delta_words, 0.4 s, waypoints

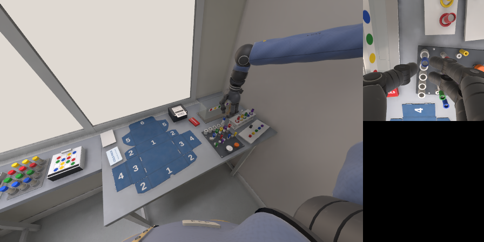R 295 533 610, 0 100 0, 45 0 -89, 18, tips 0 -21 176, 15 20 178, -15 20 178. Base. Camera 668, 0 71 71, 100 0 0

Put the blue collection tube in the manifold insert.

R left 1 down 35 away 1 tipaway 0 close 1t500500500i500500500m500500500 B500500500
